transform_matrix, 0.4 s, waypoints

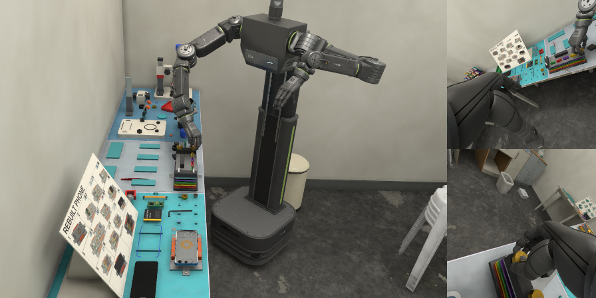R 537 -21 101, 0 0 -100, 15 99 0, 16, tips 11 22 104, 21 47 104, 3 54 105, -8 34 48, -18 34 44. L 385 323 387, 0 0 -100, -97 25 0, 81, tips 13 10 103, 18 -89 104, 3 -90 105, -11 -90 102, -24 -88 86. Base. Camera 1742 1116 1016, -68 -55 -48, -66 75 7
right matrix: -0.989 0.148 -0.001 0.537 0.148 0.989 0.000 -0.021 0.001 0.000 -1.000 0.101; gripper: 0.016; thumb: 0.011 0.022 0.104; index: 0.021 0.047 0.104; middle: 0.003 0.054 0.105; ring: -0.008 0.034 0.048; little: -0.018 0.034 0.044
left matrix: -0.255 -0.967 0.000 0.385 -0.967 0.255 0.000 0.323 0.000 0.000 -1.000 0.387; gripper: 0.081; thumb: 0.013 0.010 0.103; index: 0.018 -0.089 0.104; middle: 0.003 -0.090 0.105; ring: -0.011 -0.090 0.102; little: -0.024 -0.088 0.086
base: 0.000 0.000 0.000

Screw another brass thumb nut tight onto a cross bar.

right matrix: -0.900 0.436 0.001 0.540 0.436 0.900 -0.006 -0.021 -0.003 -0.005 -1.000 0.101; gripper: 0.001; thumb: 0.015 0.049 0.094; index: 0.018 0.038 0.100; middle: 0.004 0.037 0.098; ring: -0.008 0.035 0.047; little: -0.018 0.035 0.043
left matrix: -0.254 -0.967 0.003 0.386 -0.967 0.254 0.002 0.323 -0.003 -0.002 -1.000 0.387
